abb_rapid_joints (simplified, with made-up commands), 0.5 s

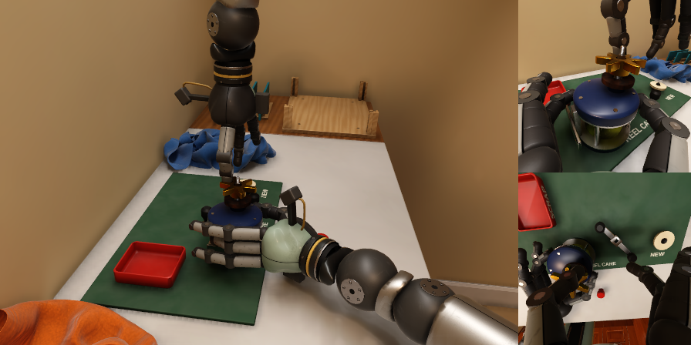R joints 107 35 -124 81 -68 17 -132, 608 -289 127, 0 0 -100, -4 -100 0, 59, tips 0 -38 145, 23 99 132, 0 39 147, -23 102 129. L joints 10 -5 -50 79 14 -5 94, 586 -213 69, 81 -58 -8, -58 -82 0, 80, tips 0 52 145, 23 -77 145, 0 -46 147, -23 -77 145. Torso joints 803. Base. Camera 486 369 447, 10 -89 -44, -99 -13 3
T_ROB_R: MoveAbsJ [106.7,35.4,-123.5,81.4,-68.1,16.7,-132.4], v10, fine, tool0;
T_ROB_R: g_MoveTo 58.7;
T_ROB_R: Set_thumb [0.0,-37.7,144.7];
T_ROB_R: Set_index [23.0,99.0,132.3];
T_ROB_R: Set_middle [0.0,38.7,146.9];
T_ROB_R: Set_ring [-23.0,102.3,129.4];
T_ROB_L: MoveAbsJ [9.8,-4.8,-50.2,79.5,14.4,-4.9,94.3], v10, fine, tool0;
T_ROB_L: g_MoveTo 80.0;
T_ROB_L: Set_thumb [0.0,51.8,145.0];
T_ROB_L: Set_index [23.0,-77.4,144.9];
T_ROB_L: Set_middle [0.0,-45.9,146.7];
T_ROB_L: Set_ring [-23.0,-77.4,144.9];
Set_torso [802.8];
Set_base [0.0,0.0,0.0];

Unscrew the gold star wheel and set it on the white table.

T_ROB_R: MoveAbsJ [106.4,34.4,-120.8,87.4,-68.7,14.1,-125.5], v100, fine, tool0;
T_ROB_R: g_MoveTo 61.7;
T_ROB_R: Set_thumb [0.0,-40.4,145.6];
T_ROB_R: Set_index [23.0,103.7,127.8];
T_ROB_R: Set_middle [0.0,38.6,147.0];
T_ROB_R: Set_ring [-23.0,102.2,129.4];
T_ROB_L: MoveAbsJ [9.8,-4.8,-50.3,79.5,14.4,-5.0,94.2], v10, fine, tool0;
T_ROB_L: g_MoveTo 65.0;
T_ROB_L: Set_thumb [0.0,13.2,137.3];
T_ROB_L: Set_index [23.0,-77.5,144.9];
T_ROB_L: Set_middle [0.0,12.5,125.6];
T_ROB_L: Set_ring [-23.0,-77.5,144.9];
Set_base [0.1,0.0,0.0];
